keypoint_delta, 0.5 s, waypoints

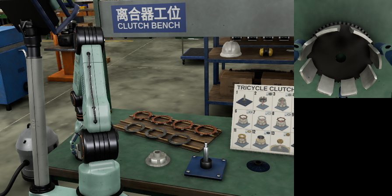R -326 739 1402, 0 100 -1, -86 0 51, 119, tips 0 -74 146, 56 33 147, -55 32 147. Base. Camera 772, -2 34 94, 100 7 0

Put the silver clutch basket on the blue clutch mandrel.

R502472500488501507513501492t500516502i481488500m520489500 B500500500
